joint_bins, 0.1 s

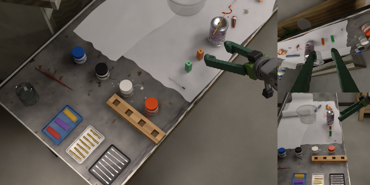R joints -5 50 123 -30 -42 5, 700 163 158, 63 39 -67, -52 85 0, 64. Torso joints 103. Camera -1 422 1433, 42 2 -91, -7 -100 -5

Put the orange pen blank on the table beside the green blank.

done
